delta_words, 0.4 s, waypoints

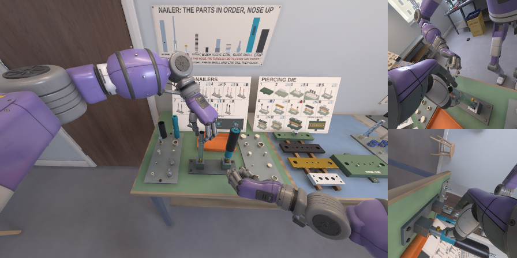R 147 411 236, -21 34 92, -97 0 -23, 18, tips 15 24 124, 15 70 126, 6 44 74, -10 40 66. L 27 315 316, 1 100 0, -76 1 65, 22, tips 15 -29 124, 24 -65 125, 6 -65 126, -10 -40 66. Base. Head 10 42. Camera 1296, 0 67 74, 100 0 0

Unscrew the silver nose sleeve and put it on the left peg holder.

R right 0 close 1t500500500i500500500m500500500r500500500 L right 0 cw 51t500500500r500500500 B500500500
